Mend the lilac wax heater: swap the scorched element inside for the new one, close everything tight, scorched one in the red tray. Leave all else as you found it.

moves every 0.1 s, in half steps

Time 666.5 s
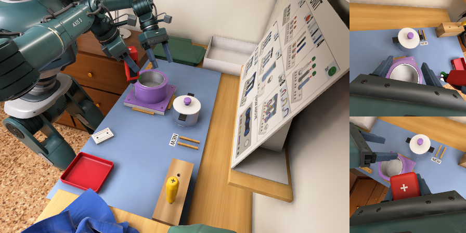C546 R472603409546587518537500407042e435551325 L499612433539581455437488423076e466584530

R449518581501508502500e538476583 L522516591520482526500
R466528556 L522516591522482525500
R482538524 L522514590522482525500
R495528506 L524514589522482525500
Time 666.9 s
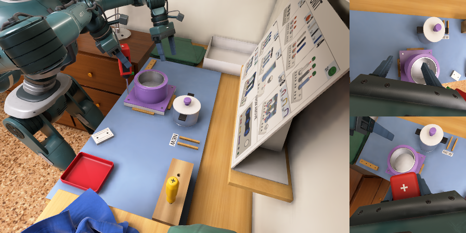C546 R465609421546587516534500406042e442550338 L504615453527592473450489414076e461582535

L522514590520482526500
L520514592520482525500
L520512590522482525500
L522512590522482525500
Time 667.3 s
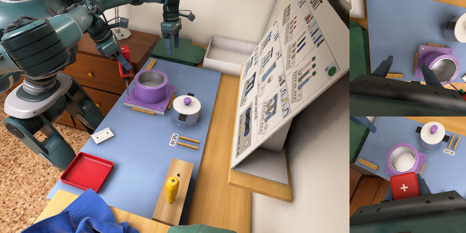C546 R465610422546587517534500406042e442550338 L508618472511599490464494407076e459582536

L520512584521482523500e506492498
L511508553513490515500
hold
L500500500502500499500
